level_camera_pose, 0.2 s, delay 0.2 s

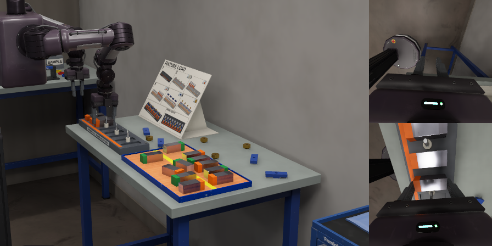R -355 706 2464, -8 99 7, 87 4 49, 79. L -516 656 2757, 0 100 0, 87 0 49, 29. Base. Camera 744, 0 28 96, 100 0 0
R411676866492599507587504549079 L371664939500600500587500549029 B500500500

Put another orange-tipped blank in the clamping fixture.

R412677866495599509587500549068
